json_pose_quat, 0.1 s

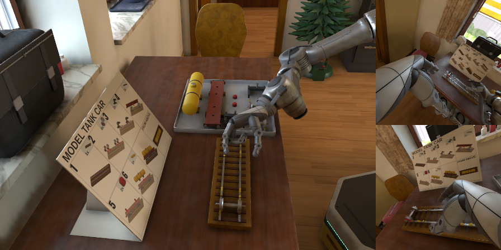R 788 68 100, 32 76 -56, 91 -40 -3, 42, tips 12 10 134, 17 91 135, 6 47 80, -11 43 71. L 532 350 291, 31 -76 -57, -88 -45 12, 104, tips 9 10 133, 25 -112 135, 6 -113 135, -11 -113 131. Base. Camera 1066 740 707, -15 -80 -58, -97 22 -5
{"right": {"position": [0.788, 0.068, 0.100], "rotation": [0.265, -0.744, -0.478, -0.385], "gripper": 0.042, "thumb": [0.012, 0.010, 0.134], "index": [0.017, 0.091, 0.135], "middle": [0.006, 0.047, 0.080], "ring": [-0.011, 0.043, 0.071]}, "left": {"position": [0.532, 0.350, 0.291], "rotation": [0.287, 0.770, -0.437, 0.365], "gripper": 0.104, "thumb": [0.009, 0.010, 0.133], "index": [0.025, -0.112, 0.135], "middle": [0.006, -0.113, 0.135], "ring": [-0.011, -0.113, 0.131]}, "base": [0.000, 0.000, 0.000]}

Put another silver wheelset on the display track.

{"right": {"position": [0.761, 0.021, 0.099], "rotation": [0.264, -0.745, -0.482, -0.378], "middle": [0.007, 0.047, 0.080], "ring": [-0.011, 0.044, 0.070]}, "left": {"position": [0.532, 0.351, 0.291], "rotation": [0.286, 0.771, -0.436, 0.365]}}
